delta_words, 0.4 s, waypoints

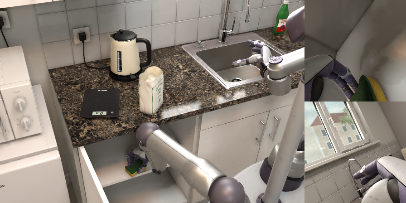R 377 640 1215, -62 32 72, 62 -37 69, 106, tips 16 -12 136, 28 115 137, 5 116 138, -18 116 134. L -79 1277 1190, -38 92 -6, 56 18 -81, 41, tips 16 -17 137, 25 -75 138, 6 -74 138, -13 -68 134. Camera 1826, 0 59 81, 100 -1 0

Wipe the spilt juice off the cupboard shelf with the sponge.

R right 0 L right 17 down 1 away 49 tipaway 0 close 15t500493500i500504499m500503500r500501499
